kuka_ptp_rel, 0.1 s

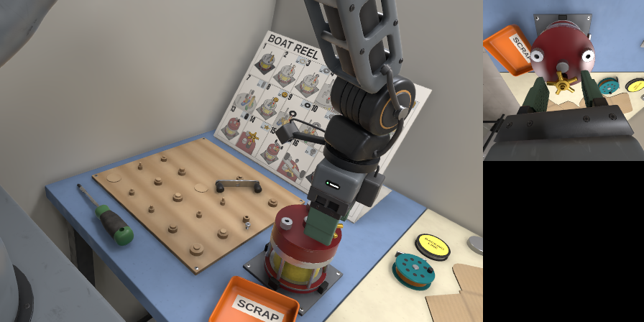R joints 18 35 106 0 39 64, 485 -141 122, 0 0 -100, 99 14 0, 56. Torso joints 519. Base. Camera 58 -277 455, 70 49 -52, 64 -75 15

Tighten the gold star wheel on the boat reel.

GRIP(53.3)
